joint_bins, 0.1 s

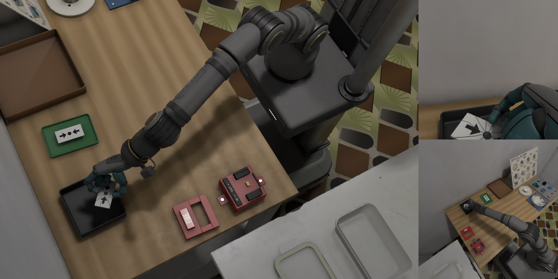R joints -13 45 6 64 -37 27 93, 708 177 78, 36 47 -81, 79 -62 -1, 18, tips 14 18 91, 14 59 92, 5 38 52. Torso joints 477. Base. Camera 794 589 1232, -29 -34 -90, -87 48 10

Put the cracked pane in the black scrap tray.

128 133 128 121 129 130 127 10 128 128 128 128 128 128 128 128 128 128 128 128 128
